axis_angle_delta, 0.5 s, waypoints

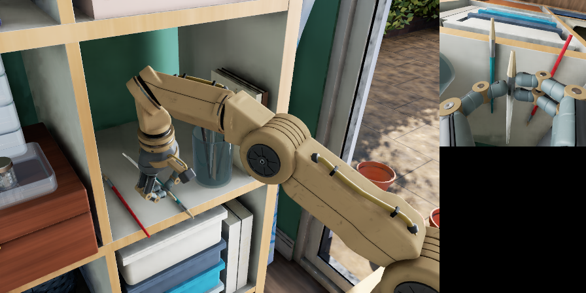R 190 -418 53, -11 -12 -99, 97 18 -13, 6, tips 0 -12 107, 10 9 108, -10 7 109. Camera 441 102 514, -50 -69 -53, -82 57 3

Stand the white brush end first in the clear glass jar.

position: -3.3 1.0 7.6; rotation: -0.13 0.76 0.64 34.5; gripper: 0.4; thumb: 0.0 0.1 -0.1; index: 0.0 -0.1 0.0; middle: 0.0 -0.2 -0.1
